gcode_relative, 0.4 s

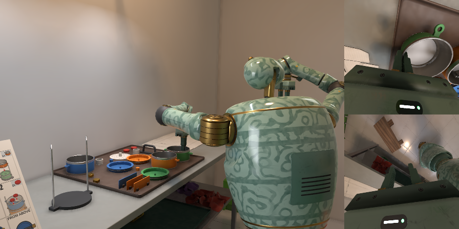R 464 -355 308, -1 0 -100, -100 -1 1, 36. L 638 148 54, 0 1 -100, -65 76 1, 3. Base. Camera -817 732 462, 93 -33 -14, -33 -94 1

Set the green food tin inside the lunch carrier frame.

T2 G91 G1 X-0.1 Y-0.2 Z6.1 A0.0 B0.0 C0.0 S0.5
